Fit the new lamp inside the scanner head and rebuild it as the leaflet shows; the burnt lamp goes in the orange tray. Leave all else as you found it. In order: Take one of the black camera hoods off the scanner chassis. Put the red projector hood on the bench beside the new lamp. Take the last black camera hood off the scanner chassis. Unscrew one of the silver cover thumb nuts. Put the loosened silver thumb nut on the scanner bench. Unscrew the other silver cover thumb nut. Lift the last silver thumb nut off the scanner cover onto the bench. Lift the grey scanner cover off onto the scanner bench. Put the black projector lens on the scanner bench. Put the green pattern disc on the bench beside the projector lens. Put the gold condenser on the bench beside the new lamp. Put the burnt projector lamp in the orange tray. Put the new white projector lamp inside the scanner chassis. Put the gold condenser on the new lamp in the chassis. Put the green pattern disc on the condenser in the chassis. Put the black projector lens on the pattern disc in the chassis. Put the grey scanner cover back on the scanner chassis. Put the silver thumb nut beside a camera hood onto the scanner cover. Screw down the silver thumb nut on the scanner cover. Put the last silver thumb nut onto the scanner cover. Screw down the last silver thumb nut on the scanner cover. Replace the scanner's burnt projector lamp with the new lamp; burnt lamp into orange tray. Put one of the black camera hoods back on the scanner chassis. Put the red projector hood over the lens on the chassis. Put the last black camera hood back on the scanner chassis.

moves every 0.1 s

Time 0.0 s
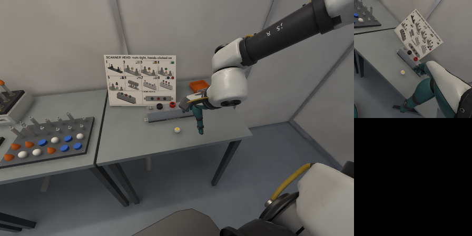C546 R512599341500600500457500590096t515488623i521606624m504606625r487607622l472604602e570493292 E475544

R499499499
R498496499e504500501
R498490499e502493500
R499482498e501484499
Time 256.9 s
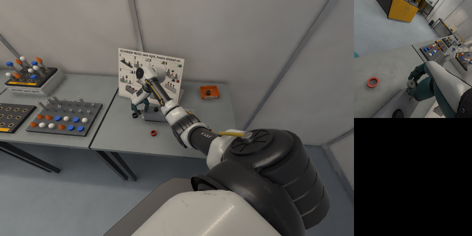C553 R450653378500600500407500464017t515531624i524563626m506562625r490540558l479539553e506612317 E459553

R517479526500493500500r500501498l500501499
R511492517500495500500
R506500507
R502501502r500501499l500501499
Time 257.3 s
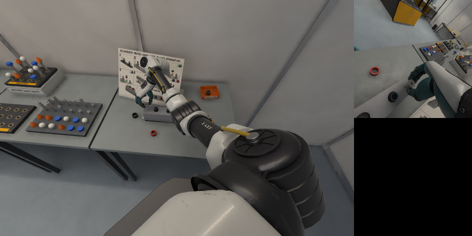C553 R454651385500600500409500458017t515531624i524563626m506562625r490541557l478541552e505603325 E459553

R501500499
hold
R500499498
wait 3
R500500498
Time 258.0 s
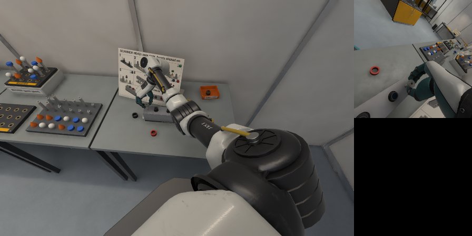C553 R454651385500600500409500458017t515531624i524563626m506562625r490542556l478541551e505603325 E459553

R500502499
R500505499
R500507499
R500508498
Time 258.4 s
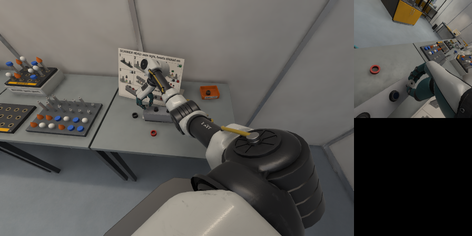C553 R454655385500600500409500458017t515531624i524563626m506562625r490542556l478541551e505603325 E459553

R500508498
R500508498
R501507498
R501503498
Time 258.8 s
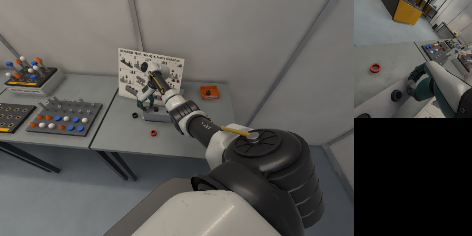C553 R454658385500600500409500459017t515531624i524563626m506562625r490542556l478541551e504603325 E459553

hold
hold
R500499498500508500500t502516495i498491497m500492497r499501500
R499500498500517500500
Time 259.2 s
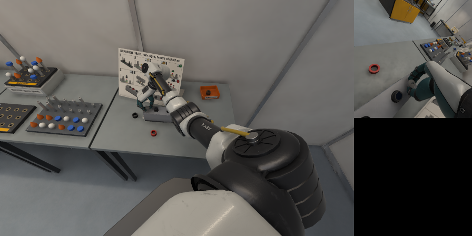C553 R454659385500600500406500466017t515531624i524562625m506562625r490542556l478541551e505604324 E459553

R500499498500530500500
R500499498500541500500t503517495
R500499498501549500500
R499499498501553500500
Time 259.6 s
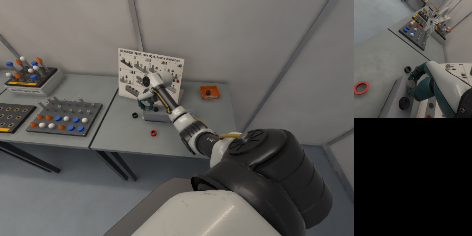C553 R454659385500600500403500525017t514531624i524562625m506562625r490543556l478541551e513617313 E459553

R499499498501555500500
R499499498501557500500
R499499498501558500500
R499499498501556500500
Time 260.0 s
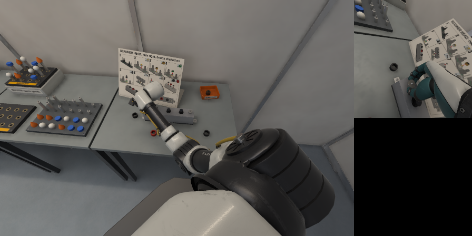C553 R454659385500600500452500587017t514531624i524562625m506562625r490543556l478541551e508625299 E459553

R499499499501555500500
R499499499501555500500
R499499499501555499500
R499499499500556499500
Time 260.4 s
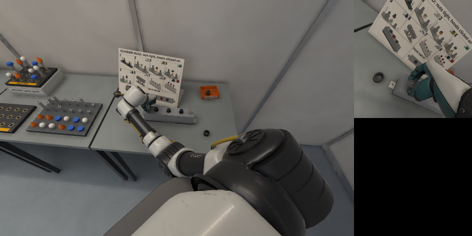C553 R454659385500600500528500596017t515531624i524562625m506562625r490543556l478541551e494622295 E459553

R499499499500556499500
R500499499501550499500
R500499499501545500500
R500498499500532500500
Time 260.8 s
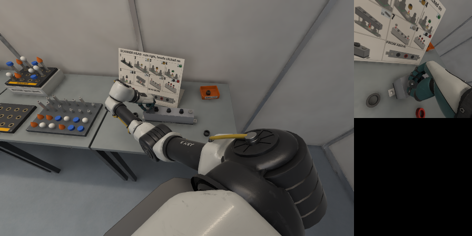C553 R454659385499600500583500556017t514530624i524562625m506562625r490543556l478541551e481608304 E459553

R500498499500515499500
hold
R500498499500501500500
Rt505517495
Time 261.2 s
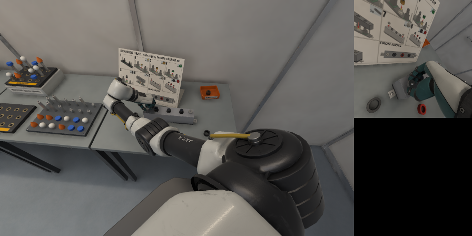C553 R454659385500600500587500549017t514530624i524562625m506562625r490543556l478541551e479604307 E459553

Rt505516495i499493498m500493497
R500498499500498500500t502508498i499496499m500497499
R500498499500495500500t499500500i500501500m500501500
R500498499500484500500t499498500i500502500m500503500
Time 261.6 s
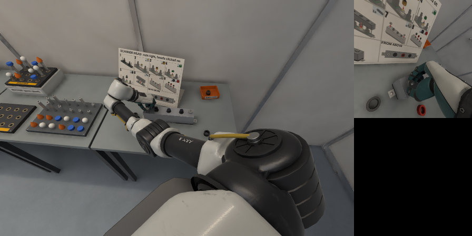C553 R454659385500600500584500554019t514529625i524563625m506563625r490543556l478541551e479605307 E459553

R500498499500469500500t499496500i500504500m500504500
R500499498500458500500t500496500i500504500m500504500
R500499498500452500500
R500498498500449500500t500499500m500502500r500499502l500500502
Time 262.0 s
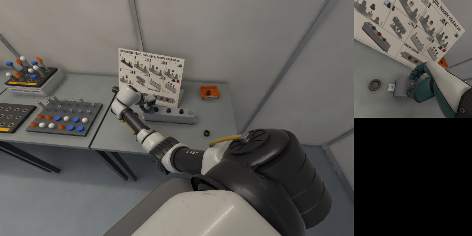C553 R454659385500600499536501593028t514525625i524567625m506567625r490543556l478541551e488618297 E459553

R500498499501448500500t501500500i500501500r500498506l500499503
R500498499501449500500r500500505l501498506
R500499499500448500500r500499503
R500498499499449500500r500500502l500500503
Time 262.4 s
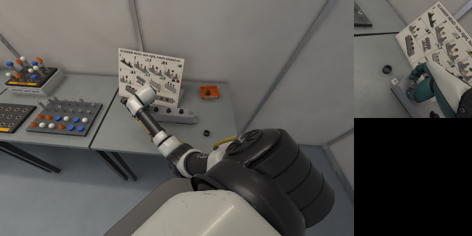C553 R454659385501600500463500593028t515525625i524568625m506568625r490541562l478539557e502625295 E459553

R500498499499448501500r500500502l500500502
R500498499499448501500r500500502
R500498499499448501500r500500502
R499498498499448500500r500500502l501500501
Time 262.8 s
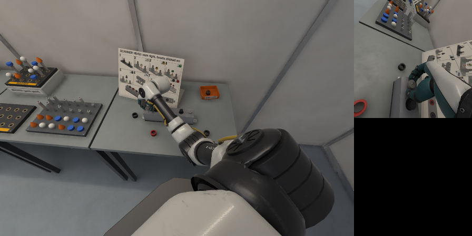C553 R454659385501600501410501543028t515525625i524568625m506568625r490541564l478539559e513623306 E459553

R499498499499449500500
R500498499499451501500r500499501
R501497499498456501500
R501497499498461500500
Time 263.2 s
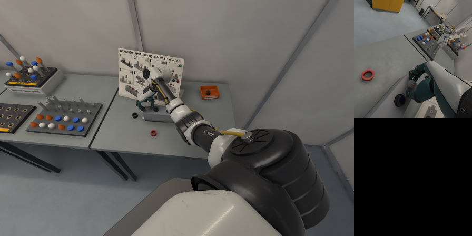C553 R454659385500600501403501477028t515525625i524568625m506568625r490540566l479539559e509611319 E459553

R500496498499470500500
hold
R500498497500496500500
R501498498
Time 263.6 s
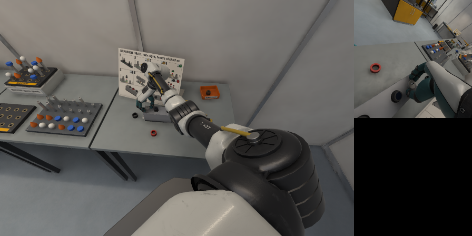C553 R454659385500600500409500458028t515525625i524568625m506568625r490540566l479539559e504603325 E459553

hold
hold
Rt500506500i500495500m500495500
hold
Rt500506500i500495500m500495500
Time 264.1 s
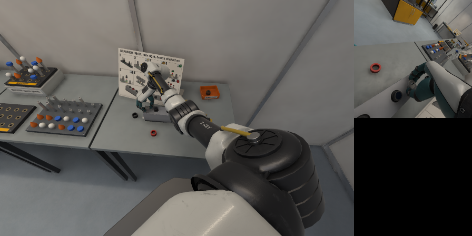C553 R454659385500600500409500458021t515528625i524564625m506564625r490540566l479539559e503602325 E459553

Rt500500499i500495500m500495500
Rt500502499i500499500m500499500
Rt501509498i499497499m500497499
Rt501516496i499495498m500495497r500500497l500500497
Rt502520494i499492497m500493496
